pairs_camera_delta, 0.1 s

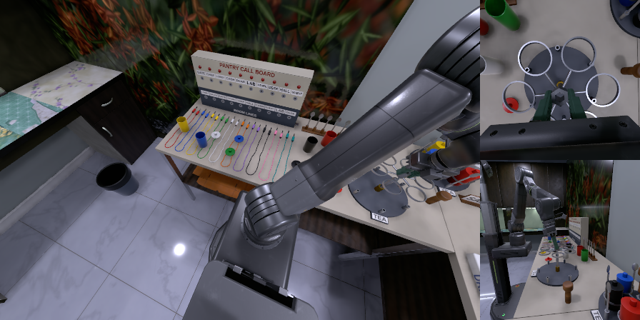R 635 50 613, 10 36 93, 93 30 -21, 26. Base. Camera 699, 0 -57 -82

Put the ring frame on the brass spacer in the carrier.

position x=+0 y=+4 z=+6 grip=-9 | base forward=+0 left=+0 turn_left=+0.0
